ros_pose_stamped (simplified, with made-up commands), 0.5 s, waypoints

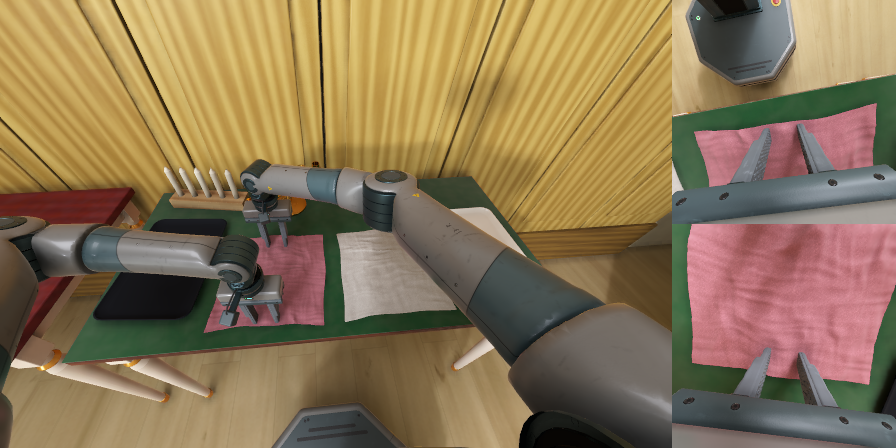R 658 141 13, 0 0 -100, 4 100 0, 45. L 409 151 13, 0 0 -100, 4 100 0, 45. Base. Camera 135 -5 642, 68 -6 -73, -9 -100 0
right_pose: {position: {x: 0.6580, y: 0.1413, z: 0.0131}, orientation: {x: -0.020, y: -1.000, z: 0.000, w: 0.002}}
right_gripper: {position: 0.0450}
left_pose: {position: {x: 0.4094, y: 0.1513, z: 0.0133}, orientation: {x: -0.020, y: -1.000, z: 0.002, w: 0.002}}
left_gripper: {position: 0.0450}
base: {forward: 0.0000, left: 0.0000, turn_left: 0.000}

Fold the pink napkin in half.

right_pose: {position: {x: 0.6581, y: 0.1419, z: 0.0119}, orientation: {x: -0.023, y: -1.000, z: 0.001, w: 0.002}}
right_gripper: {position: 0.0277}
left_pose: {position: {x: 0.4093, y: 0.1515, z: 0.0123}, orientation: {x: -0.024, y: -1.000, z: 0.001, w: 0.003}}
left_gripper: {position: 0.0264}
base: {forward: 0.0000, left: 0.0002, turn_left: 0.000}
